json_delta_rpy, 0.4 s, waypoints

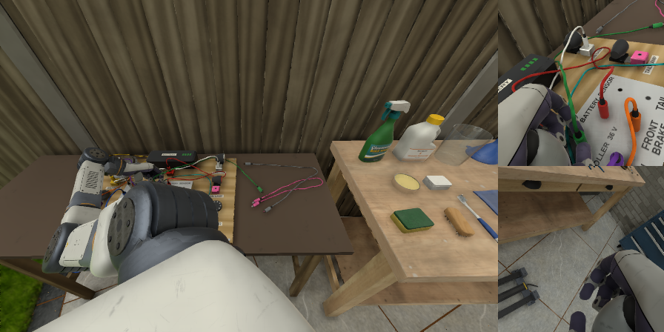R 392 -473 1091, 0 0 -100, 100 0 0, 6, tips 18 32 106, 18 62 108, 7 44 74, -10 40 66, -22 39 59. L 42 687 863, 20 -36 -91, -94 -34 -7, 1, tips 19 -35 107, 18 -58 109, 6 -45 63, -10 -43 56, -22 -42 51. Base. Head 58 43. Camera 93 68 1448, 38 62 -69, 85 -52 0

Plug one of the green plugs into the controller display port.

{"right": {"position": {"x": -0.2, "y": 1.8, "z": 0.6}, "rotation": {"roll": 0.2, "pitch": -0.1, "yaw": 0.1}, "grip": 0.08, "thumb": {"thumb_x": -0.1, "thumb_y": -0.2, "thumb_z": 0.1}, "index": {"index_x": 0.0, "index_y": -0.4, "index_z": -0.4}, "middle": {"middle_x": 0.0, "middle_y": 0.4, "middle_z": -0.2}, "ring": {"ring_x": 0.0, "ring_y": 0.0, "ring_z": -0.4}, "little": {"little_x": 0.0, "little_y": 0.0, "little_z": -0.2}}, "left": {"position": {"x": -1.7, "y": 1.0, "z": -10.0}, "rotation": {"roll": 0.3, "pitch": -0.8, "yaw": 3.4}, "grip": 0.00, "thumb": {"thumb_x": 3.0, "thumb_y": -29.6, "thumb_z": -22.7}, "index": {"index_x": 7.9, "index_y": 29.4, "index_z": -25.3}, "middle": {"middle_x": 0.0, "middle_y": 0.0, "middle_z": -0.1}, "ring": {"ring_x": -0.1, "ring_y": -0.1, "ring_z": -0.5}, "little": {"little_x": 0.4, "little_y": 0.0, "little_z": 0.2}}, "base": {"forward": 0.1, "left": 0.0, "turn_left": 0.0}, "head": {"pan": -0.1, "tilt": 0.0}}
